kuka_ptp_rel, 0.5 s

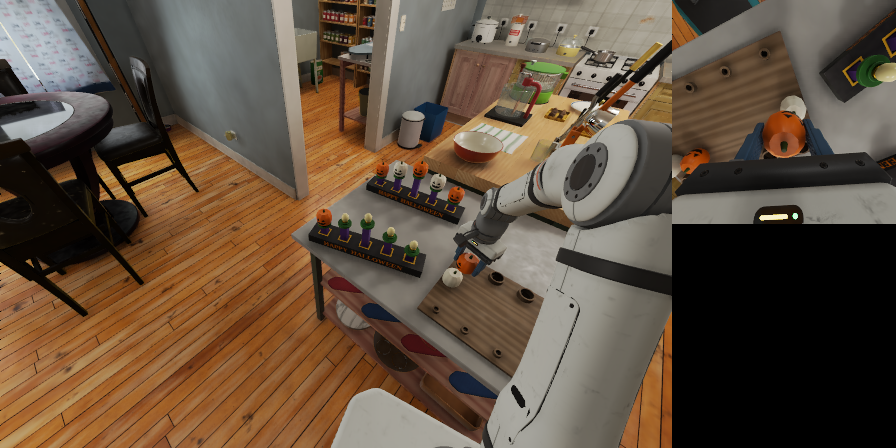R joints -7 31 107 0 42 40, 571 64 132, 0 0 -100, 53 85 0, 54. Torso joints 551. Base. Camera -4 188 745, 63 33 -71, 46 -89 0

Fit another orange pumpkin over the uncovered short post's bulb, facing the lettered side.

PTP_REL {A1 -7.38, A2 -0.35, A3 -6.36, A4 -0.22, A5 6.59, A6 -28.38}
GRIP(51.9)
